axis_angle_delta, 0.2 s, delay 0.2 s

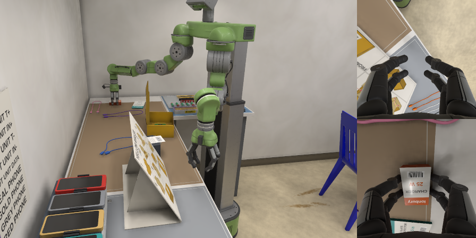R 379 -718 818, 0 0 -100, -30 -95 0, 56, tips 19 -36 147, 18 37 147, -18 36 147, -18 -36 147. L 375 550 935, 0 0 -100, -59 81 0, 36, tips 18 26 146, 18 -26 147, -18 -26 146, -18 26 147. Base. Camera 888 1313 1464, -44 -83 -35, -89 46 3

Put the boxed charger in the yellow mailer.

right position: 0.0 0.0 0.0; rotation: 1.00 -0.03 0.02 0.1; gripper: 3.6; thumb: 0.0 1.0 -0.2; index: 0.0 -1.3 -0.2; middle: 0.0 -1.2 -0.2; ring: 0.0 1.2 -0.2
left position: 0.0 0.0 0.0; rotation: -1.00 0.02 0.01 0.1; thumb: 0.0 0.0 0.0; index: 0.0 -0.1 0.0; middle: 0.0 0.0 0.0; ring: 0.0 0.0 0.0
base: 0.0 0.0 0.0
